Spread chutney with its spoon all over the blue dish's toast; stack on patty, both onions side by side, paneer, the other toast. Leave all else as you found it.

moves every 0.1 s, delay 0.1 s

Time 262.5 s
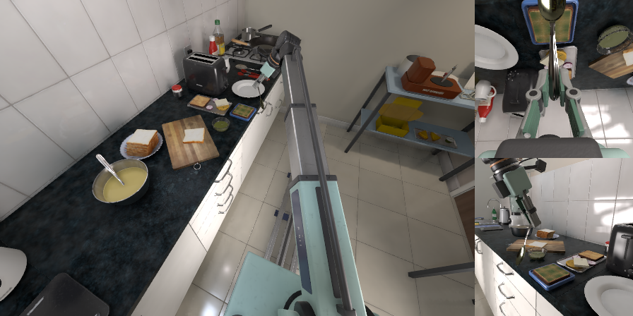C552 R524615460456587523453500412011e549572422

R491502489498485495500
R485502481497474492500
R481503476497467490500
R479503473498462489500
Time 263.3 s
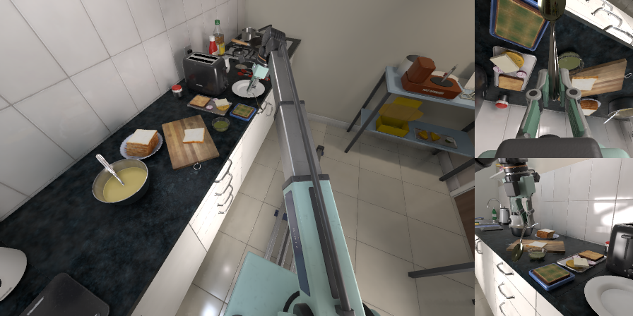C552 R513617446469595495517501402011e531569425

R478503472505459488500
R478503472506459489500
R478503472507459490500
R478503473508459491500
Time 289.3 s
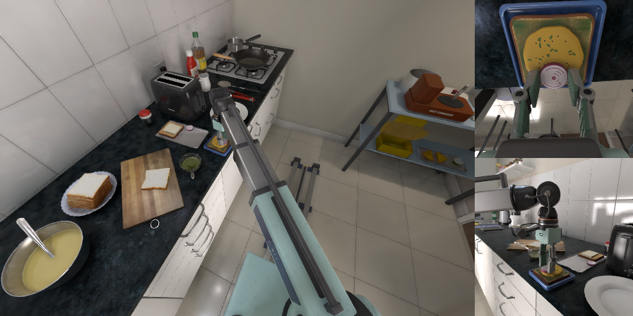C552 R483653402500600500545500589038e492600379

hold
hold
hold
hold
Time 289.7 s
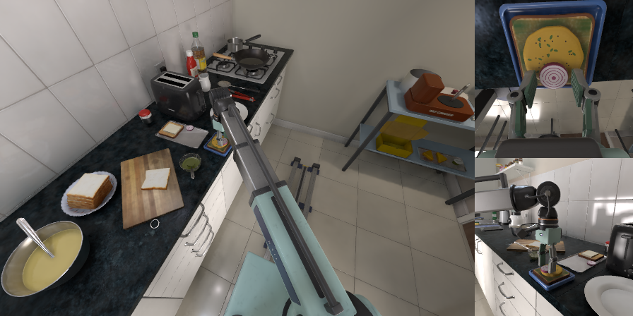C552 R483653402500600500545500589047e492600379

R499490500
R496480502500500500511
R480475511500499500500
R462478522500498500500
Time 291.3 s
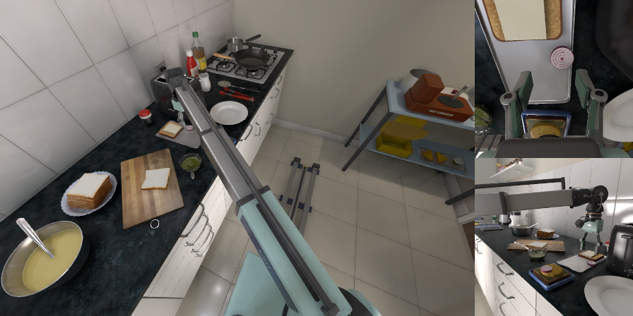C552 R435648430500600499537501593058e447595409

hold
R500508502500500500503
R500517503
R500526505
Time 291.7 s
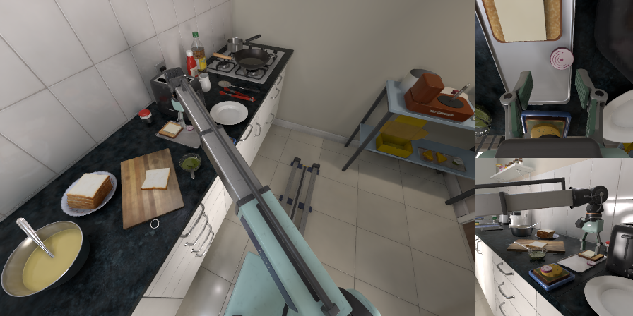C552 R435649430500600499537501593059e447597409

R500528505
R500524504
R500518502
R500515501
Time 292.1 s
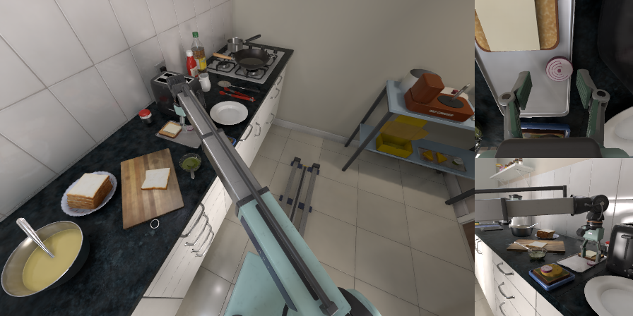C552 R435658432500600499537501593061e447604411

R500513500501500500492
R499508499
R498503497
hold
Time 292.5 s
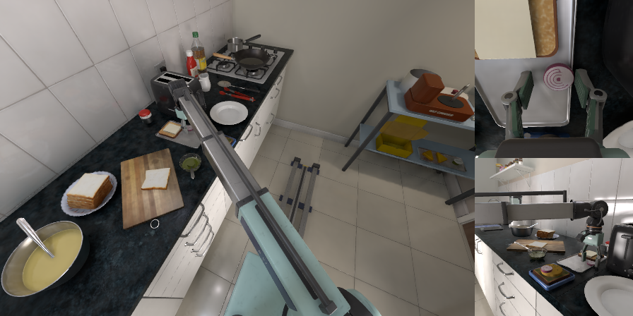C552 R435662432500600500537500593053e447607410

R499500498
R500499499501500499500
R500499499503500498500
R500498499505500498500
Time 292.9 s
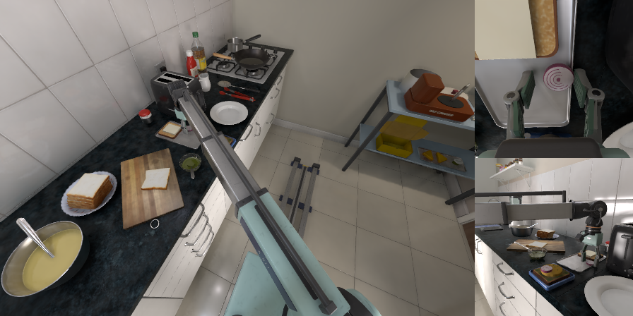C552 R434662431500600501537499593053e446607409

R500498499506500498497
R500498499507500497500
R499499498506500497500
R499499498505500498500
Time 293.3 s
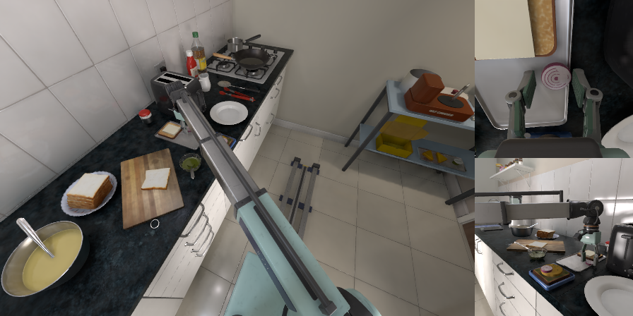C552 R434661431503600508537492592050e445606404

R499499498503500499492
R499499497
R498500496501500499500
R498499497
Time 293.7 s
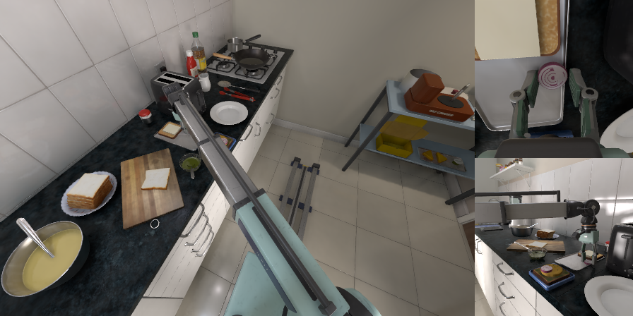C552 R434661430505599511537488592042e444606402

R499499498499500501503
R500500501493500503500
R502501503488500505500
R501501504489500504500
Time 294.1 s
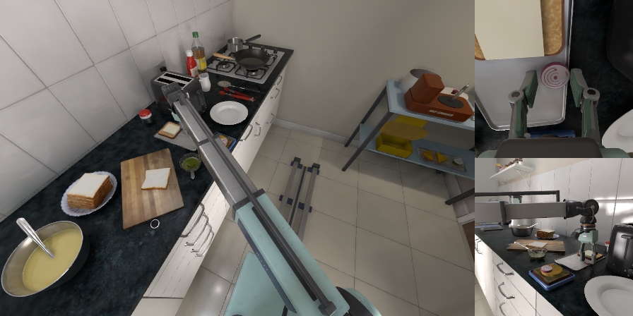C552 R434660429503600508537492592045e445606405

hold
hold
R501500500499500501493
hold
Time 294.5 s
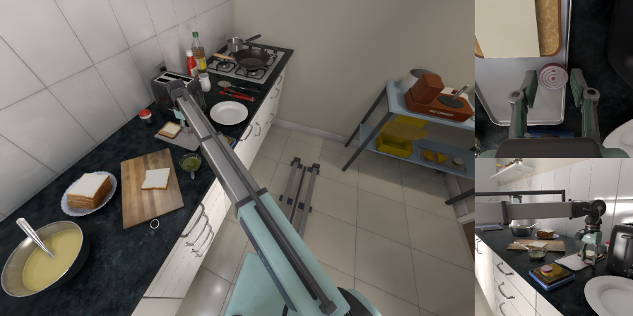C552 R434661430500600500537500593045e446606409

R500500500500500500500
hold
hold
R500501500
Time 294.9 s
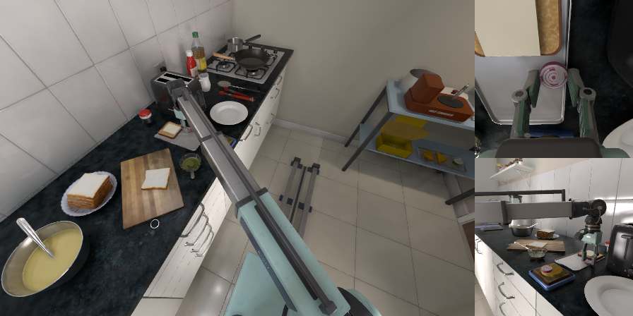C552 R434660430500600500537500593038e446606409

hold
hold
hold
R500496500
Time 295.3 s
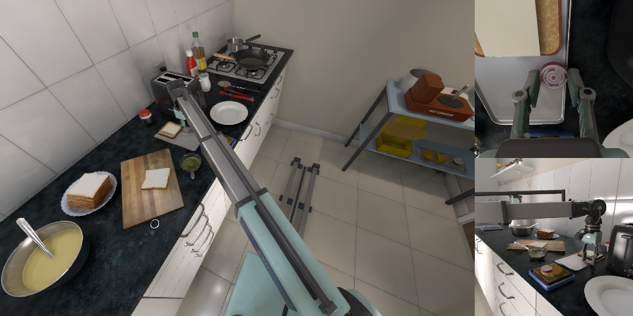C552 R434660430500600500537500593038e446606409

R500491500
R500491500
hold
hold
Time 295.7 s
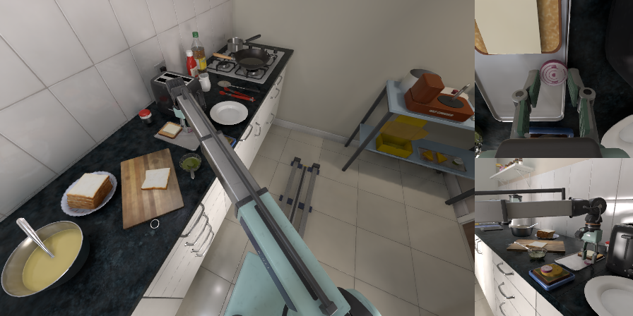C552 R434658430500600500537500593038e446604409

hold
R498501497502502499521
R497502494505503498500
R497504493508503497500
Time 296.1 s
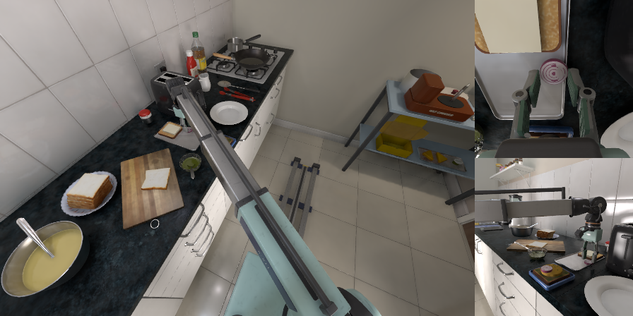C552 R434658430501600501538499592042e445604407

R498506495509502496500
R499508498507501497500
R499510499504500498496
hold
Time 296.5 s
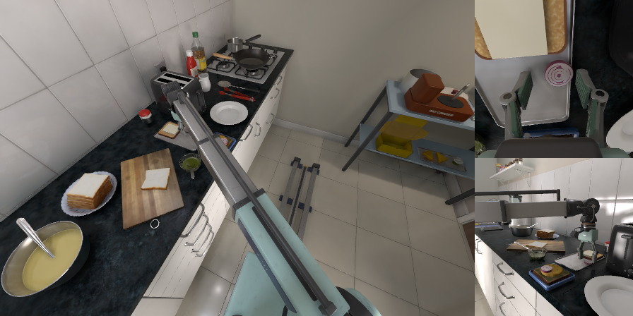C552 R433660428504599510540489591059e444606401

R500503499501500500500
R500502499
hold
hold
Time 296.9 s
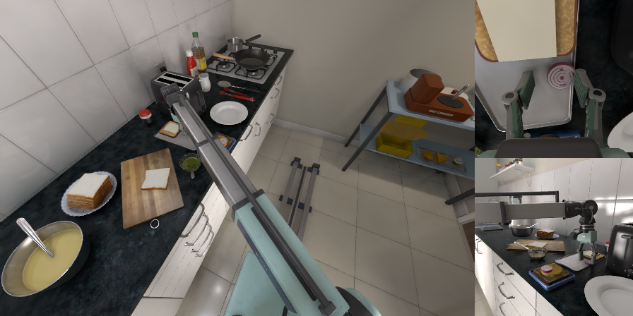C552 R433661428505599511540488591054e443607401

hold
hold
hold
R500504500
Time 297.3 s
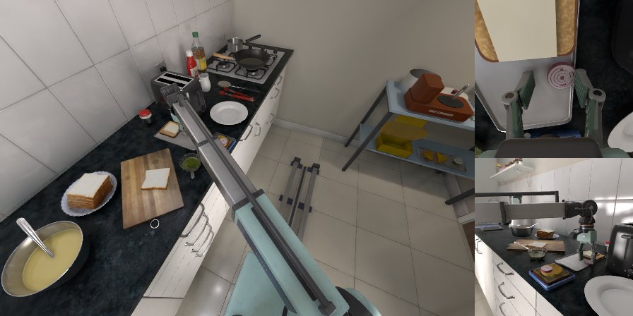C552 R433661428505599511540488591054e443607401

R499505500501500499495
R499505499
R499504498
hold
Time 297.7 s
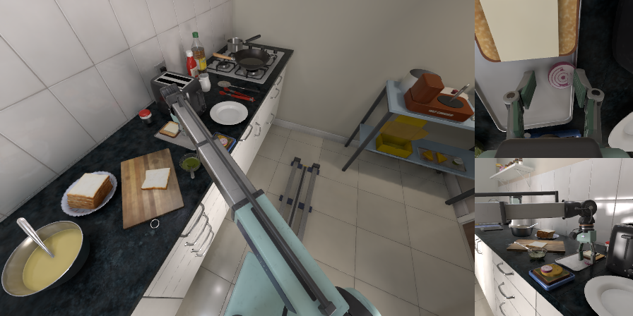C552 R432661428505599512540487591050e443607400

R499505499501500500500
hold
hold
hold
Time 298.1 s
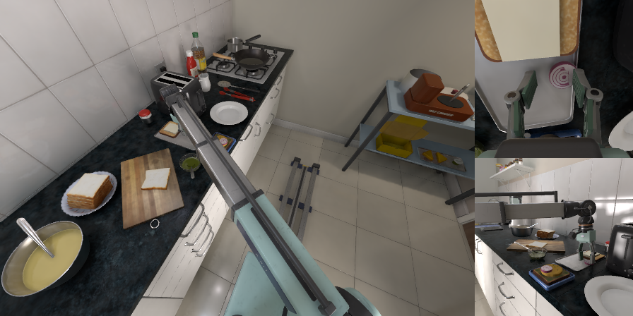C552 R432661427505599513540486591050e443607399

hold
hold
hold
R499504499501500499495
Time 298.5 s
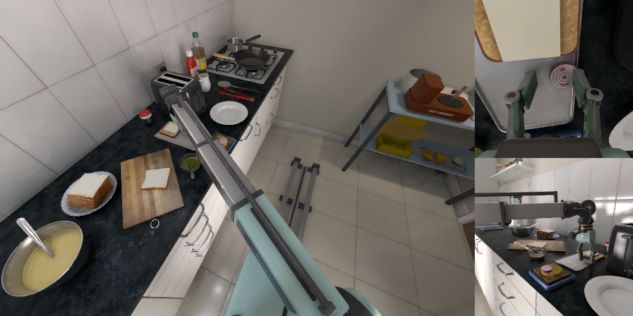C552 R432661427505599513540486591050e443607399

R499504499503500499500
R499503498506500497500
R499503498508500497500
R499503499506500497500
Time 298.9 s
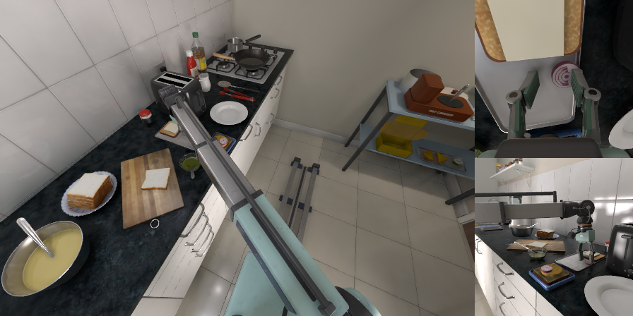C552 R432661427507598516540482590045e441607396

hold
hold
hold
R500502500
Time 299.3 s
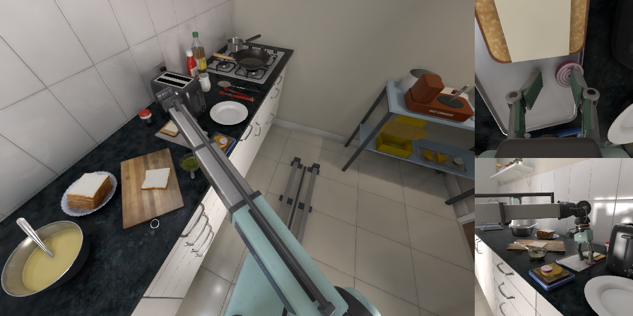C552 R432661426509597520539478589044e441608394

hold
hold
hold
hold
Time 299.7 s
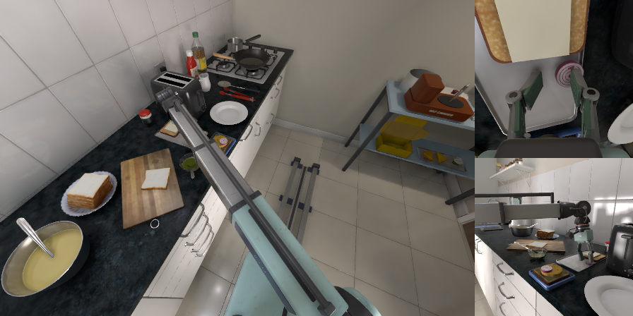C552 R432661426509597521539478589044e441608394

hold
hold
hold
hold
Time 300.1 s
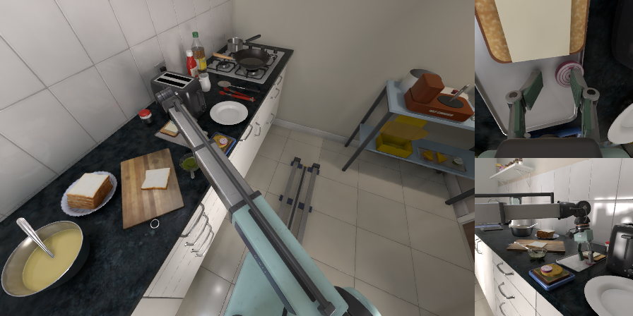C552 R432661426509597521539478589044e441608394

hold
hold
hold
hold
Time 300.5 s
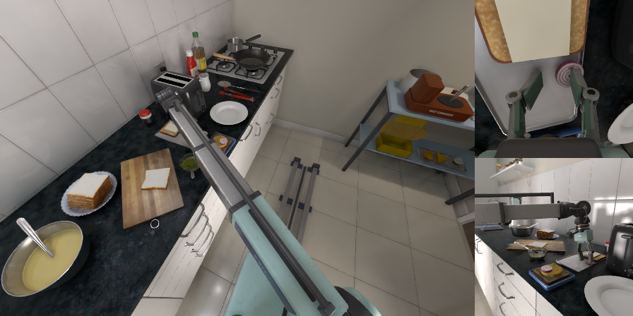C552 R432661426509597521539478589044e441608394

hold
R500497501499500500500
R501493502497500501500
R502491505493500503500
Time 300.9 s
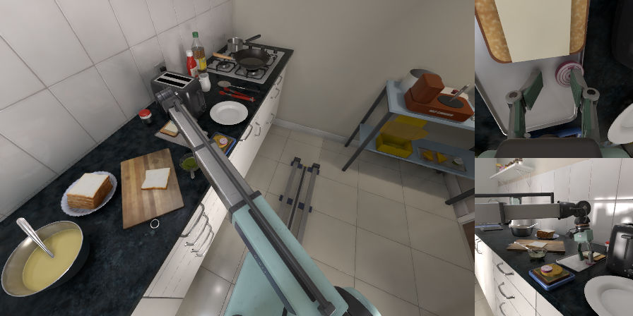C552 R432661426509598520539478589044e441607395

R504492509489500505504
R505495513486500507500
R505497514485500507500
R504498510489500505500
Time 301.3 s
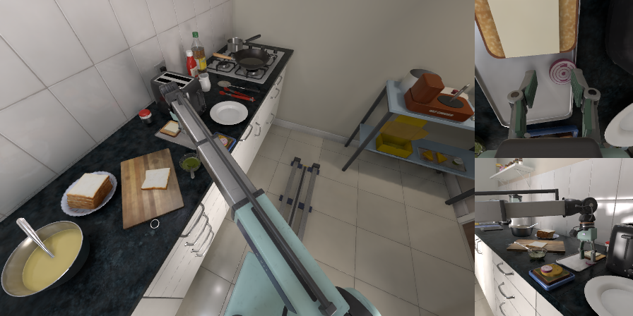C552 R433658429503600508540492591050e445604406

hold
hold
R500501500499500500500
R500501500
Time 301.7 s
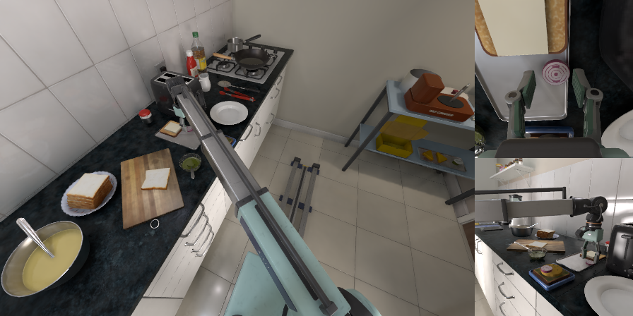C552 R434658431500600500541500591050e446603410

hold
hold
hold
hold
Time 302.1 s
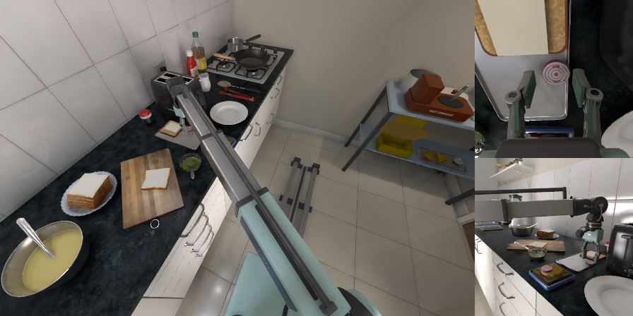C552 R434658431500600500541500591050e446603410

R501502501499500501500
R502504502498500501500
R502508503498500501500
R501510502
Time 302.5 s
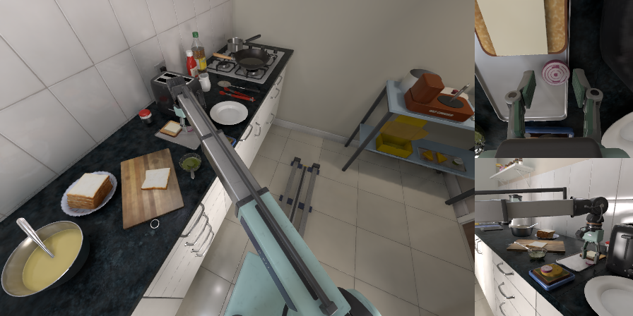C552 R434659432499600498541502591050e447605411

hold
R500504500
hold
R500500500500500500485
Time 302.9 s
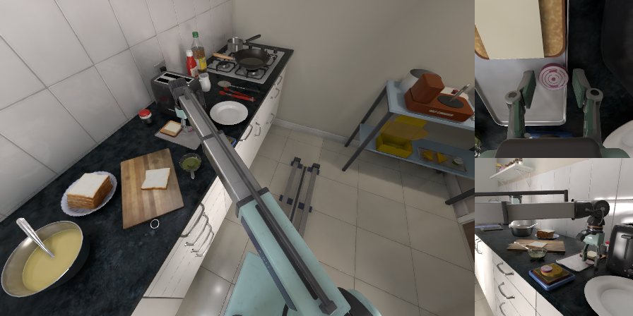C552 R435661432499600498540502591050e447606412

hold
hold
hold
hold
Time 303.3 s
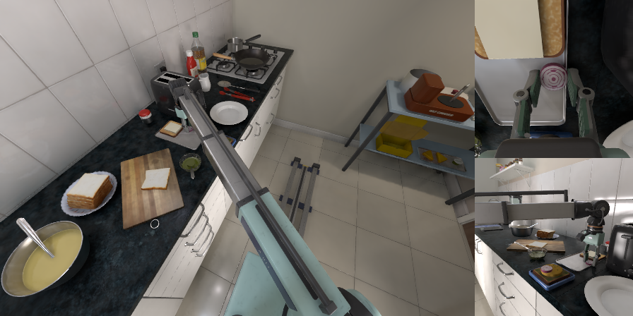C552 R435661432499600498540502591036e447606412

hold
hold
R500502500501500500500
R500503499503500499500
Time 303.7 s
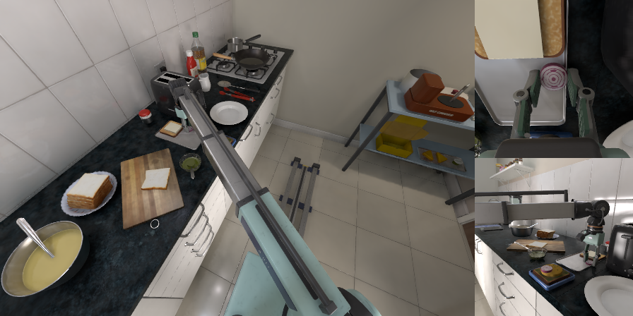C552 R435661432499600498540502591036e447606411

R499503499506500497500
R499502499509500496500
R499501498511500495500
R499501498512500495500
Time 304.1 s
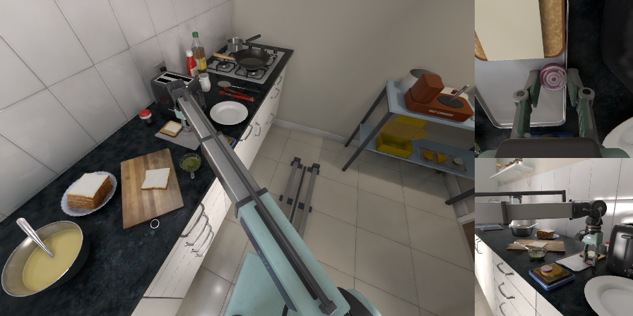C552 R434661432502600505540495591036e445606407

R499501498512500494500
R499502499511500495500
hold
R500503500504500498500
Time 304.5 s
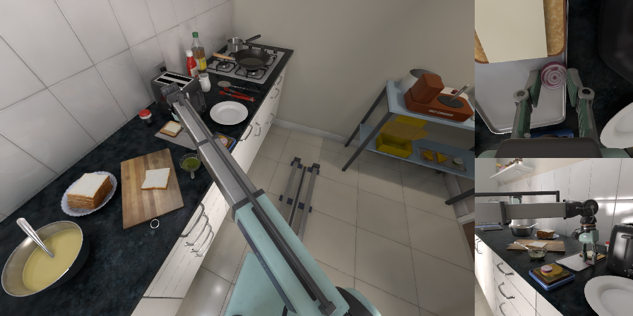C552 R434660431508598518540481590035e443607400

hold
hold
hold
hold
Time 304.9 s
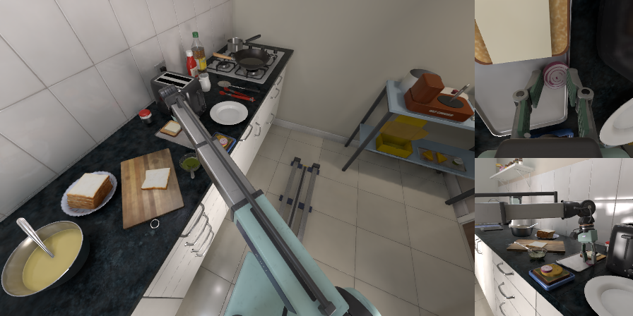C552 R434660431509598520540478589034e442607399

hold
hold
hold
hold
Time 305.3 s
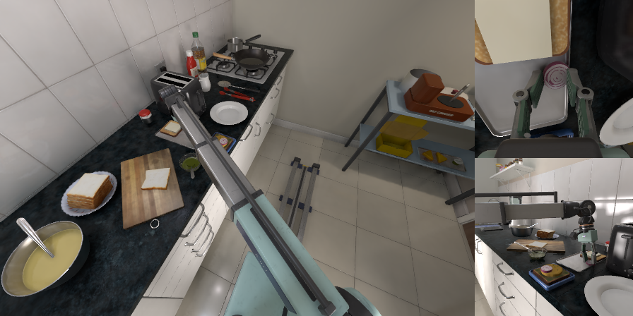C552 R434660431509598520540478589034e442607399

hold
hold
hold
hold
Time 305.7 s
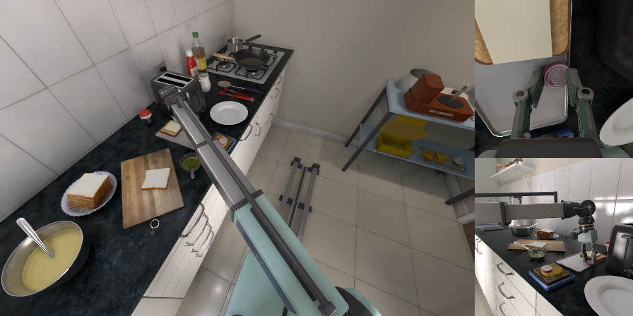C552 R434660431509598520540478589034e442607399

hold
R501500501500500500509
R500497501499500500500
R500490500495500502500
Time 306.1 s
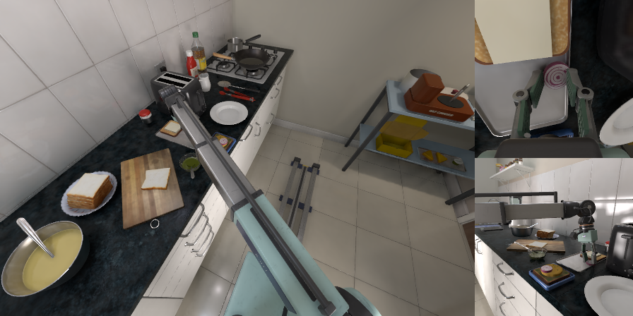C552 R434660431509598520540478589040e442607399

R500483499491502504500
R500482498489513506500
R500486496490525506500
R499493495493535505500
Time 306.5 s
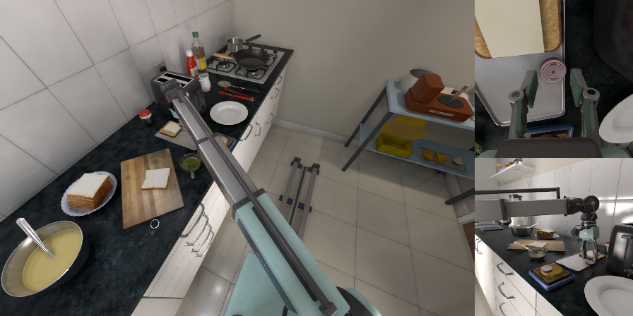C552 R434655431505599510547489588044e444601404

R499496495496539503500
R499498495498540502500
R499499495498540502500
R500500495499540502500
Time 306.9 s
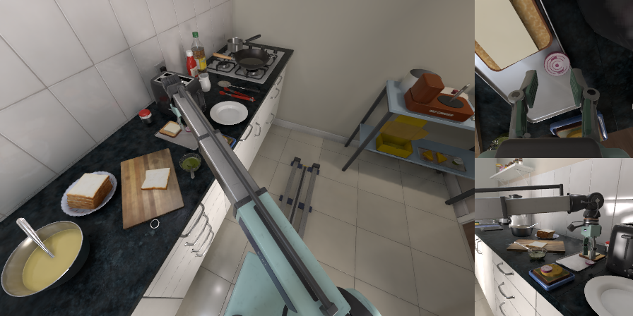C552 R434654429504600503581495559044e444600406

R500501495499541502500
R499501495499541502500
R499501495499541502500
R499500495500541501500
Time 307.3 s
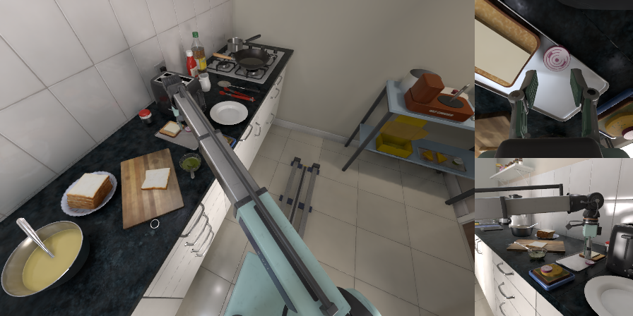C552 R433654427502600500599498515044e445600406

R500500495500540501500
R499500496500535501500
R500500497500529501500
R500500498500519501500
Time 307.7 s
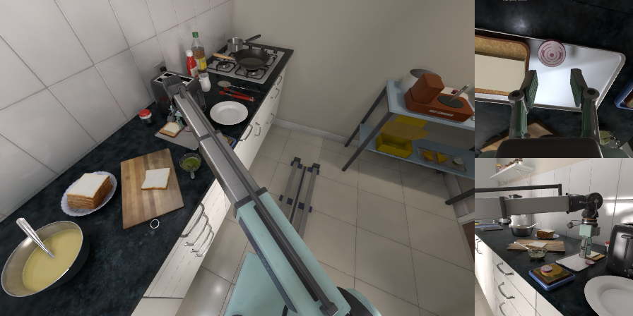C552 R433654426501600500596499471044e446600404

R500500499
hold
hold
hold
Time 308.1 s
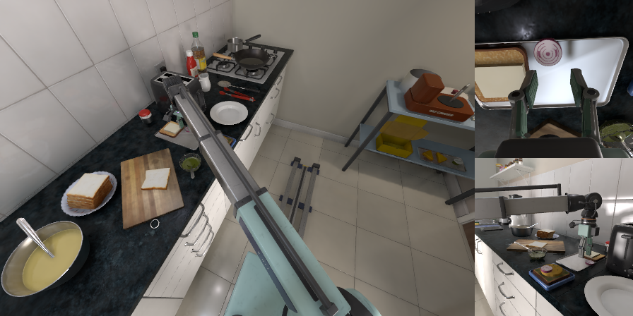C552 R433654425500600500591500459044e446600404

hold
R500507500
R500514500
R500519501500501500500
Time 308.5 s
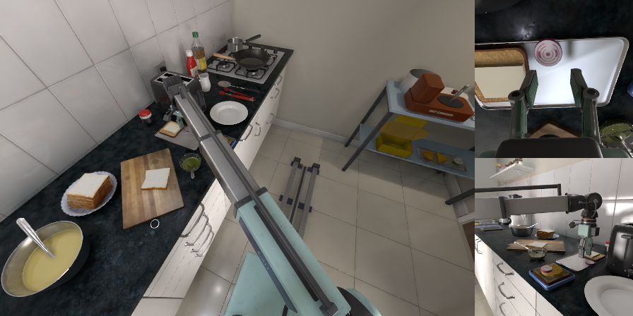C552 R433655425500600500591500460044e446602404

R499518503
R500513506
R501507509
R503502511
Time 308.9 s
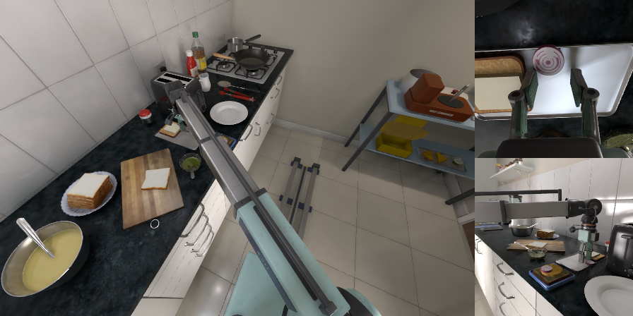C552 R433661426500600500591500459044e446606406

R503500510500500500489
R502500508
hold
R500501502
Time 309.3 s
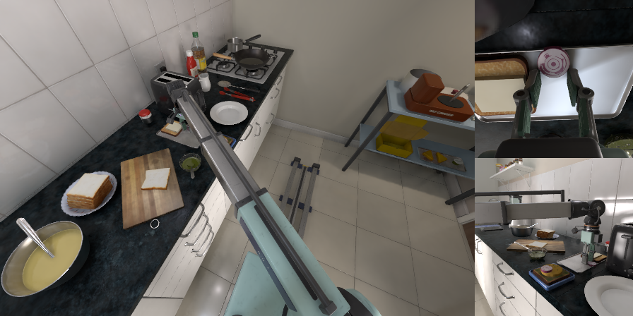C552 R434661429500600500591500459033e446606408

hold
hold
R500502500502500503500
R501503499503500505506
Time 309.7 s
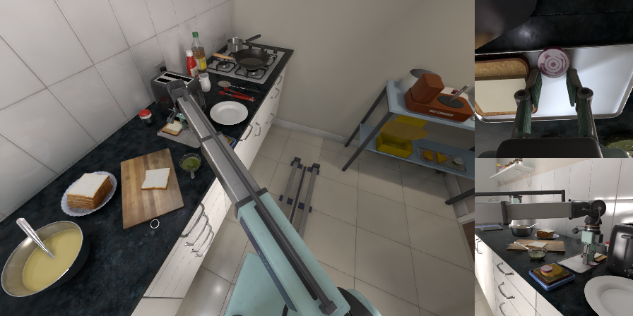C552 R434661430500600500591500459033e447606408

R501503496
R501502494
R500503492500500501500
R501502492
